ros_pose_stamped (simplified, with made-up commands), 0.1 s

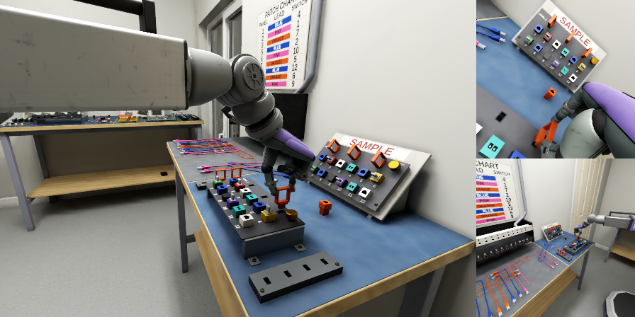R 718 297 96, 0 1 -100, 99 16 0, 8, tips 16 27 122, 16 68 123, 7 32 70, -8 29 64, -17 31 57. Base. Camera 530 -89 285, 22 93 -29, 97 -23 2
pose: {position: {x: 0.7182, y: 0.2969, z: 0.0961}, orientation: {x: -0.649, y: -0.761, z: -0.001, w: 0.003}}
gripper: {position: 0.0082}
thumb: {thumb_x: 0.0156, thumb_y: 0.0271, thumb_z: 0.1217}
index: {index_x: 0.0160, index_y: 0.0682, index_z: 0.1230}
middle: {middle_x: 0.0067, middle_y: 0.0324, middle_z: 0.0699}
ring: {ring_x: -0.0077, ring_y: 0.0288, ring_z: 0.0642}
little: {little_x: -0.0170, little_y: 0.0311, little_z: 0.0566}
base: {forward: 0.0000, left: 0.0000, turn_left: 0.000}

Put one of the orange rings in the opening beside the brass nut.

pose: {position: {x: 0.7187, y: 0.2967, z: 0.0948}, orientation: {x: -0.649, y: -0.761, z: -0.001, w: 0.001}}
gripper: {position: 0.0000}
thumb: {thumb_x: 0.0179, thumb_y: 0.0476, thumb_z: 0.1147}
index: {index_x: 0.0182, index_y: 0.0474, index_z: 0.1179}
middle: {middle_x: 0.0066, middle_y: 0.0328, middle_z: 0.0704}
ring: {ring_x: -0.0079, ring_y: 0.0291, ring_z: 0.0630}
little: {little_x: -0.0166, little_y: 0.0311, little_z: 0.0572}
